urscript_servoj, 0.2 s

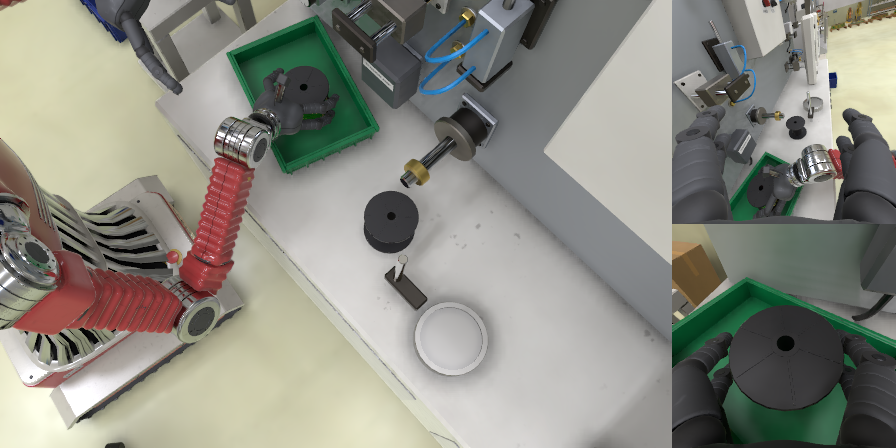R joints 33 13 -21 117 17 -69 95, 647 -94 54, 74 35 -57, 42 -91 -1, 111, tips 19 -65 146, 18 62 147, -18 62 147, -18 -61 147. L joints 81 16 -42 131 -127 72 -78, 489 -111 390, 41 -87 -27, -90 -34 -26, 126, tips 18 74 147, 18 -74 147, -18 -74 147, -18 74 147. Torso joints 165. Camera 381 -632 1057, 15 26 -95, 81 -59 -4
servoj([0.5845, 0.2298, -0.3696, 2.0364, 0.2933, -1.2086, 1.6547]) # right
rq_move(31) # right
set_thumb([0.019, -0.065, 0.146]) # right
set_index([0.018, 0.062, 0.147]) # right
set_middle([-0.018, 0.062, 0.147]) # right
set_ring([-0.018, -0.061, 0.147]) # right
servoj([1.4197, 0.2791, -0.7390, 2.2831, -2.2203, 1.2494, -1.3543]) # left
rq_move(0) # left
set_thumb([0.018, 0.074, 0.147]) # left
set_index([0.018, -0.074, 0.147]) # left
set_middle([-0.018, -0.074, 0.147]) # left
set_ring([-0.018, 0.074, 0.147]) # left
set_torso([0.165])

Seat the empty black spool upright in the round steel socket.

rq_move(23) # right
set_thumb([0.019, -0.065, 0.147]) # right
set_index([0.018, 0.065, 0.147]) # right
set_middle([-0.018, 0.064, 0.147]) # right
set_ring([-0.018, -0.064, 0.147]) # right
